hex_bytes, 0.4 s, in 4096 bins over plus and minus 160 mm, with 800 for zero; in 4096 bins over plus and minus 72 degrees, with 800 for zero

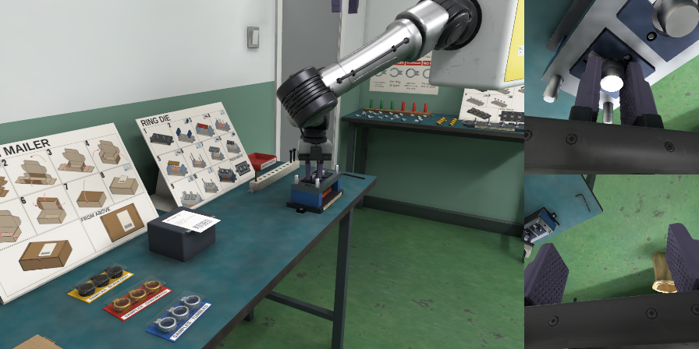R 318 -123 1689, 0 100 0, 73 0 68, 94. L 154 377 1172, 0 100 -1, 100 0 0, 21. Base. Camera 1271, 0 31 95, 100 0 0

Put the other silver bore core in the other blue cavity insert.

8008008008008008000008007FC81A7FF80D7FFFFF800800800
